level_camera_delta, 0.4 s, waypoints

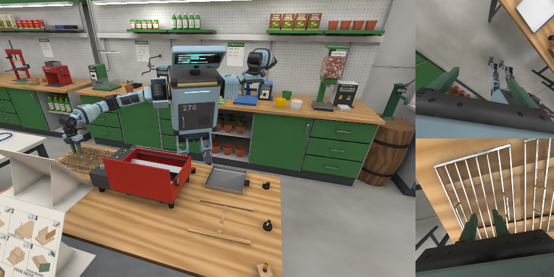R -833 699 1159, 0 100 0, 96 0 -28, 34. L 277 357 1300, 0 100 0, -97 0 -24, 110. Base. Camera 1615, 0 46 89, 100 0 0

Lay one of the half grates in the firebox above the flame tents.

R498539502501500499500 B500500500
